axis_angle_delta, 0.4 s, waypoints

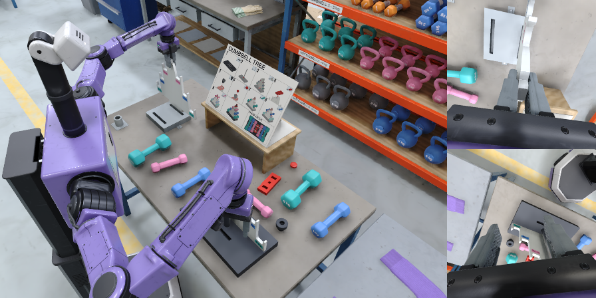R 410 -389 402, 0 0 -100, -84 54 0, 66. L 441 639 309, 0 0 -100, 92 39 0, 16. Base. Camera 243 -871 1181, 21 69 -70, 95 -30 -1

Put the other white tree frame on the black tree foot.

right position: -0.1 -0.1 0.0; rotation: 0.87 -0.48 -0.04 0.1
left position: -4.3 -13.1 4.3; gripper: 0.0
base: 0.0 0.0 0.0
